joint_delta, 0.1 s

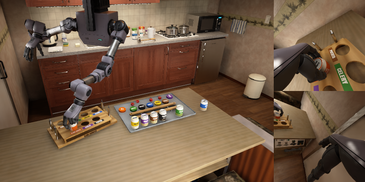R joints 20 67 133 -118 92 -141, 394 -304 1190, 0 0 -100, 100 0 0, 96, tips 15 -12 123, 26 105 124, 5 106 125, -16 106 122, -40 102 103. L joints 39 -6 57 7 -61 -19, 686 182 920, -1 0 -100, -94 34 1, 42, tips 15 -18 124, 23 -74 125, 5 -75 125, -12 -43 56, -28 -41 51. Torso joints 788. Base. Camera 1441 883 1673, -82 -31 -48, -36 93 1

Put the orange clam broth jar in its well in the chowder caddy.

L500500495501506499485t503469491i499517496m500517495r500500500l500501500 B500500500
